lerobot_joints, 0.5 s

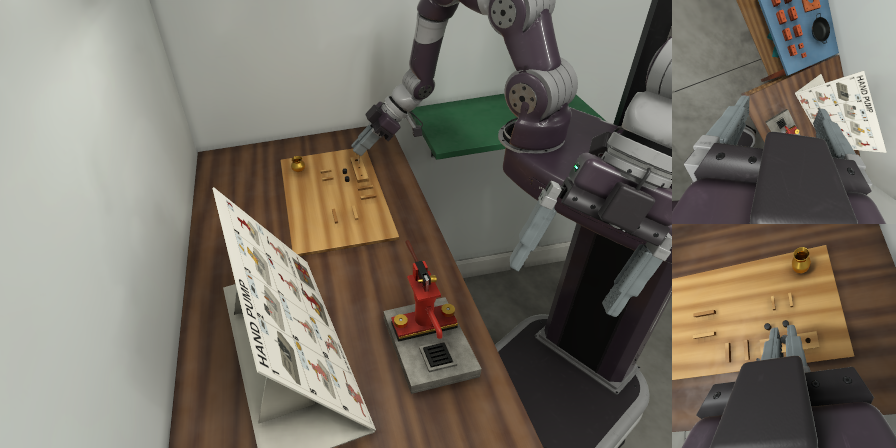R joints 91 27 44 96 -74 -40 17, 190 -595 83, 61 -35 -71, -50 -87 0, 11. L joints -6 10 -4 103 0 41 36, 517 141 403, 51 -5 -86, 42 -86 29, 94. Torso joints 695. Base. Camera 909 292 815, -43 -62 -66, -77 63 -8
{"right_j1.pos": 91.2, "right_j2.pos": 26.7, "right_j3.pos": 44.3, "right_j4.pos": 96.2, "right_j5.pos": -74.0, "right_j6.pos": -40.1, "right_j7.pos": 17.0, "right_grip.pos": 12, "left_j1.pos": -5.9, "left_j2.pos": 9.8, "left_j3.pos": -3.8, "left_j4.pos": 102.6, "left_j5.pos": 0.0, "left_j6.pos": 40.8, "left_j7.pos": 35.7, "left_grip.pos": 100, "t1.pos": 694.8, "forward.pos": 0.0, "left.pos": 0.0, "turn_left.pos": 0.0}

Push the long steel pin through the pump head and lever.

{"right_j1.pos": 84.2, "right_j2.pos": 10.1, "right_j3.pos": 61.2, "right_j4.pos": 102.4, "right_j5.pos": -56.0, "right_j6.pos": -39.5, "right_j7.pos": -18.2, "right_grip.pos": 0, "left_j1.pos": -5.9, "left_j2.pos": 9.8, "left_j3.pos": -3.8, "left_j4.pos": 102.6, "left_j5.pos": 0.0, "left_j6.pos": 40.9, "left_j7.pos": 35.7, "left_grip.pos": 100, "t1.pos": 694.8, "forward.pos": 0.1, "left.pos": 0.0, "turn_left.pos": 0.0}
